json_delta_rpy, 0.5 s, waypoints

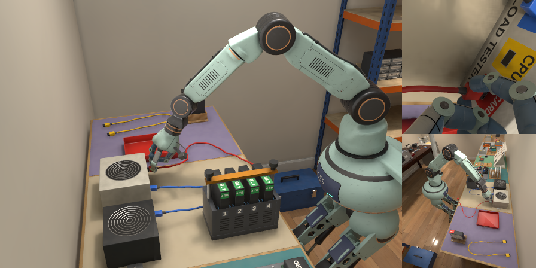R 638 -122 57, 45 -1 -89, 89 -3 45, 23, tips 0 28 100, 14 1 142, -16 2 144. Base. Camera 688 898 757, -18 -85 -49, -98 22 -2

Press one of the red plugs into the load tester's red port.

{"arm": {"position": {"x": 7.9, "y": 1.0, "z": -0.2}, "rotation": {"roll": -0.8, "pitch": -1.6, "yaw": -1.5}, "grip": 0.05, "thumb": {"thumb_x": 0.0, "thumb_y": 1.0, "thumb_z": 2.0}, "index": {"index_x": -14.2, "index_y": 0.5, "index_z": -5.9}, "middle": {"middle_x": 15.9, "middle_y": -1.0, "middle_z": -6.4}}, "base": {"forward": 0.1, "left": 0.0, "turn_left": 0.0}}
